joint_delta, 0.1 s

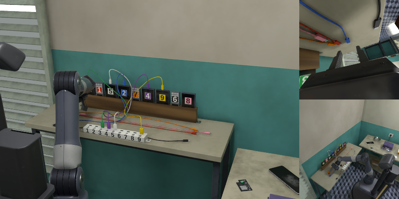R joints -18 30 76 45 55 105, 553 295 913, 20 67 -72, -96 29 1, 46. Torso joints 305. Base. Camera -868 -686 1639, 87 32 -38, 34 -94 -2

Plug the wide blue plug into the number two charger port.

R500500503507497494474
